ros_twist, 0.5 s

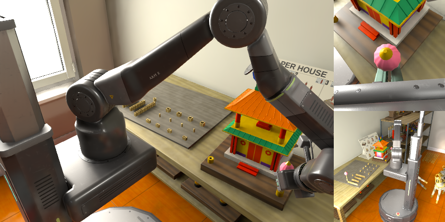R 347 -459 82, 41 49 -77, 77 -64 0, 6. Base. Camera -261 -605 651, 61 61 -52, 70 -72 -2

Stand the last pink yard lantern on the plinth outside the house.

twist: {linear: {x: -0.003, y: -0.003, z: 0.002}, angular: {x: 0.00, y: 0.00, z: 0.00}}
gripper: {position: 0.022}
cmd_vel: {linear: {x: 0.000, y: 0.000}, angular: {z: 0.000}}
